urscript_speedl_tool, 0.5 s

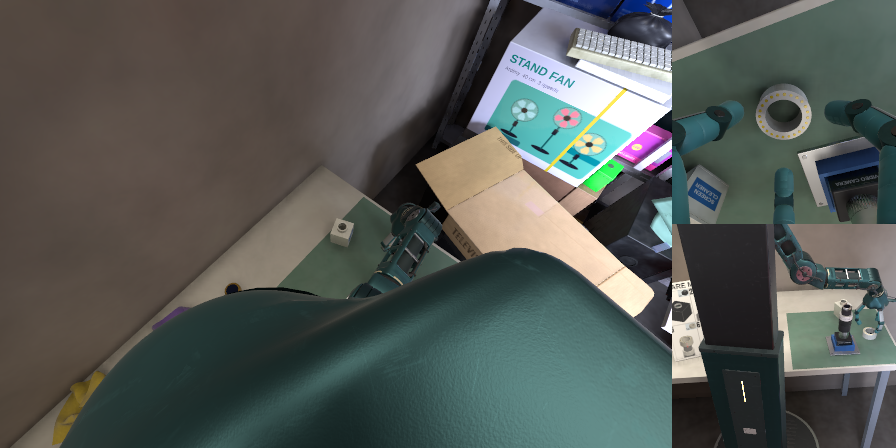R 195 849 389, 0 100 0, 2 0 -100, 77, tips 0 -47 153, 40 23 153, -40 23 152. Base. Camera 915, 0 89 46, 100 0 0

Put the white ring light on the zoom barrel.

speedl(in_tool([0.000, -0.002, 0.072, 0.00, 0.00, 0.00]), a=5)
rq_move(135)
set_thumb([0.000, 0.007, -0.002])
set_index([-0.011, -0.005, -0.002])
set_middle([0.011, -0.005, -0.002])
set_base([0.000, 0.000, 0.000])
